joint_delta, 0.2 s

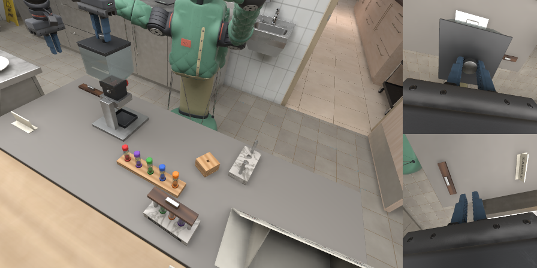R joints 138 66 -124 107 -70 95 -39, 681 -464 271, 0 0 -100, 97 -25 0, 12. L joints 125 6 -100 77 -55 92 53, 740 -194 396, 0 -1 -100, -26 -97 1, 27. Torso joints 487. Base. Camera 1384 248 687, -71 -7 -70, -21 97 12

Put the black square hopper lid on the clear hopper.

L500499500499500501500519 B500500500
